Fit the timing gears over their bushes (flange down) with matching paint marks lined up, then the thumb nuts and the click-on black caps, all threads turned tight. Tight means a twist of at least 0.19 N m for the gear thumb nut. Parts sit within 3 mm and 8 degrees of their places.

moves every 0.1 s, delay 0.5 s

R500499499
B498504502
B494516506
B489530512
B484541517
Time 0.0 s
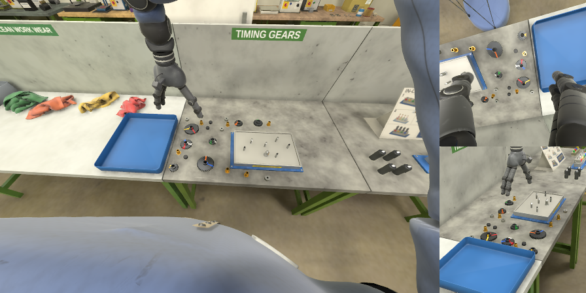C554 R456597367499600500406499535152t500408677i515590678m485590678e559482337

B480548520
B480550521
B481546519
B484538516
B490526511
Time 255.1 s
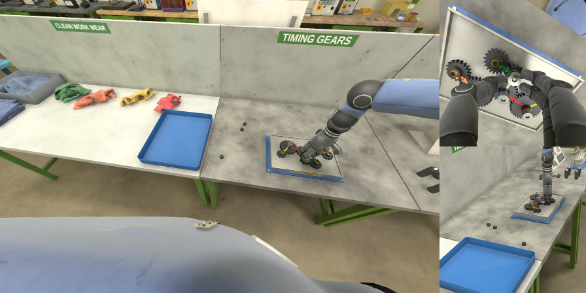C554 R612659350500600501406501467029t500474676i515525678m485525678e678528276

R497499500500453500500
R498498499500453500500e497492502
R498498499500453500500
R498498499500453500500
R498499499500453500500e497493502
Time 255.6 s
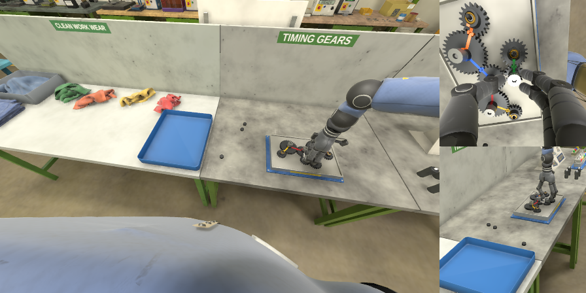C554 R612659351500600501468501405029t500474676i515525678m485525678e676524278

R498499499500453500500
R498498499500453500500e497492502
R498498498500453500500
R499498498500453500500e496491502
R499499498500453500500
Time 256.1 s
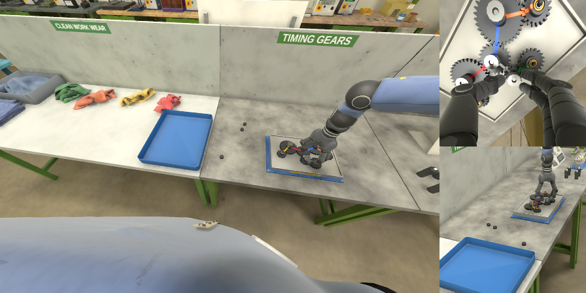C554 R611659350500600501555501416029t500474676i515525678m485525678e674520279

R499499498500453500500
R499498499500455500500
R499498499500460500500e506512496
R499499499500469500500e513528491
R500500498500484500500
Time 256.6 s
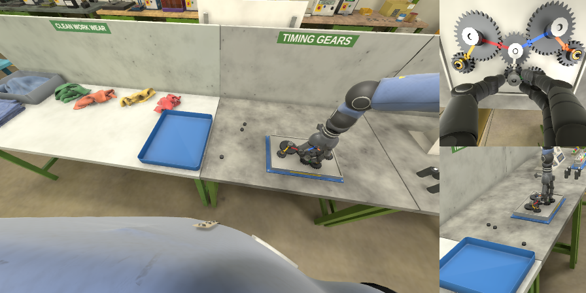C554 R611659350500600501600500491029t500474676i515525678m485525678e672514281

R499499499500495500500
hold
hold
Rt500504501i500495500m500495500
hold
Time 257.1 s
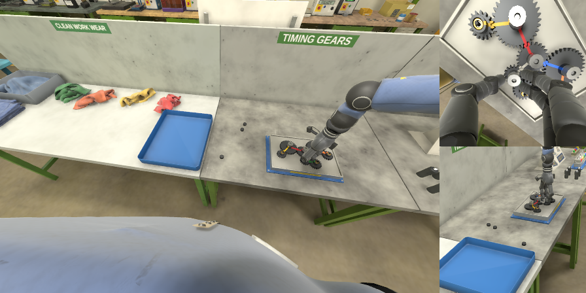C554 R611659349499600501581500559029t500474676i515525678m485525678e674517280

Rt500505500i500495500m500495500
Rt500506500i500495500m500494500
Rt500506500i500495500m500498500
Rt500507497i500495498m500495498
Rt500518492i500486494m500486494
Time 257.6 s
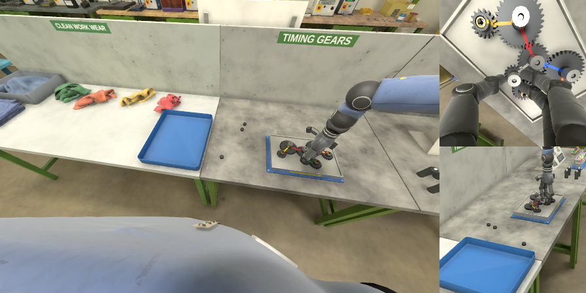C554 R611659349499600501580500560025t500476677i515523678m485523678e674518279

Rt500528485i500478490m500477490
R499498500500503500500t500530484i500477489m500476489
R499498500500514499500i500476490m500475490
R499498500500527499500
R499498501501538500500
R499498501501544500500i500477490m500476489
